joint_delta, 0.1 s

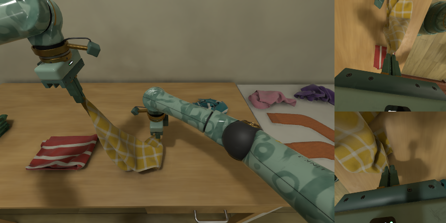R joints 69 -6 -73 52 91 -106 -3, 519 41 880, 0 0 -100, 100 3 0, 3. L joints 108 51 -89 103 142 -122 5, 466 255 1136, 0 0 -100, -100 -1 0, 2. Torso joints 368. Base. Head 0 45. Camera 137 0 1407, 71 0 -71, 0 -100 0

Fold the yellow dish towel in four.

R509525507541525468524503 L504494500488504495498501 B500500500 E500500
